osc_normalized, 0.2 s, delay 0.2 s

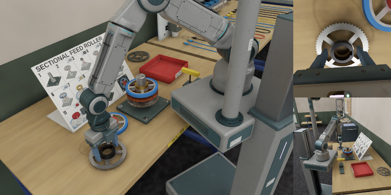R 123 529 26, -1 -1 -100, 33 -94 0, 74. Base. Camera -476 663 682, 71 -37 -59, -51 -86 -7

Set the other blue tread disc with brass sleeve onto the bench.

[0.068, -0.097, 0.246, 0.000, 0.000, 0.000, -0.35, 0.000, 0.000, 0.000]
